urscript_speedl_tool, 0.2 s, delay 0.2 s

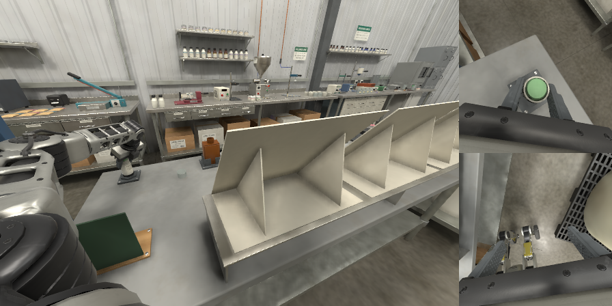R 430 141 33, 0 100 0, 80 0 -61, 110. L -476 362 592, -54 81 21, 36 -1 93, 41. Base. Camera 446, 0 47 88, 100 0 0

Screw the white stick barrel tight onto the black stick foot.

speedl(in_tool([0.000, 0.000, 0.000, 0.00, 0.00, 0.00]), a=5) # right
rq_move(0) # right
speedl(in_tool([0.000, 0.001, 0.000, -0.43, 0.00, 0.60]), a=5) # left
rq_move(175) # left
set_base([0.000, 0.000, 0.00])
